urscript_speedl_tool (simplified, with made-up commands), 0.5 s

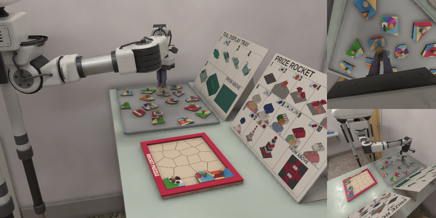R -17 453 1305, 1 100 1, 84 -1 -54, 11. Base. Camera 526, -1 41 91, 100 2 0

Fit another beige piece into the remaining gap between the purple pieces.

speedl(in_tool([-0.198, 0.176, 0.000, -0.01, 0.00, 0.73]), a=5)
rq_move(255)
set_base([0.000, 0.000, 0.000])
